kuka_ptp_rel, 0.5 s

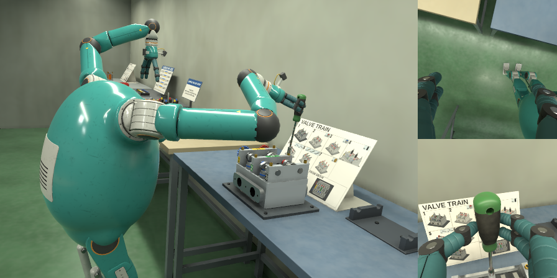R joints 81 61 -44 110 32 -93 159, 616 -263 1220, 88 -28 -39, -30 -95 0, 25, tips 0 -20 145, 12 22 147, -12 23 146. L joints 165 97 -131 94 -60 110 -68, 337 430 1255, 0 0 -100, 0 -100 0, 126, tips 0 75 145, 12 -74 147, -12 -74 147. Torso joints 485. Base. Camera -417 -1158 1400, 56 79 -24, 82 -56 7

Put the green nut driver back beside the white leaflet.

R: PTP_REL {A1 -2.31, A2 2.28, A3 1.30, A4 3.11, A5 -0.06, A6 3.77, A7 -0.77}
R: GRIP(10.2)
